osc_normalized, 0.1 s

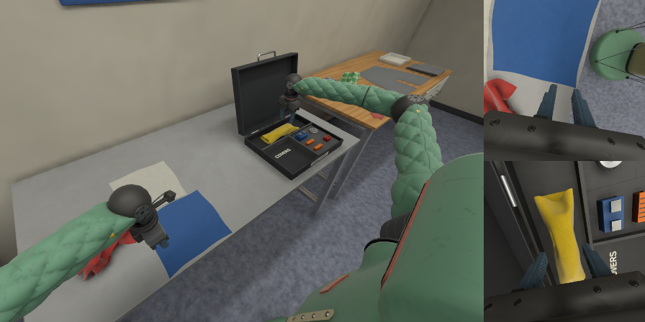R 805 -667 116, 0 0 -100, -100 1 0, 60. L 550 190 153, 0 -13 -99, -100 1 0, 27. Base. Camera 181 222 772, 54 -49 -69, -65 -76 4

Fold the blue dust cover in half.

[-0.023, 0.041, 0.004, 0.000, 0.000, 0.000, -0.10, 0.009, -0.001, -0.001, 0.000, 0.000, 0.000, 0.52, 0.000, 0.000, 0.000]
